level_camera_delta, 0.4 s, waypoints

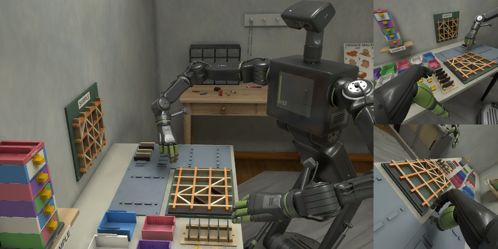R -73 671 1252, 2 100 -5, 27 -5 -96, 16, tips 15 31 124, 23 62 125, 7 62 125, -10 40 66, -22 39 59. L 180 585 767, -3 85 53, 97 16 -20, 96, tips 15 12 123, 21 -106 124, 4 -106 125, -13 -107 122, -28 -104 102. Base. Camera 731, -1 38 92, 100 2 0

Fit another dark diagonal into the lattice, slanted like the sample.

R375511587499537500499t500500500i500499500m500500500r500500499l500500500 L500500500
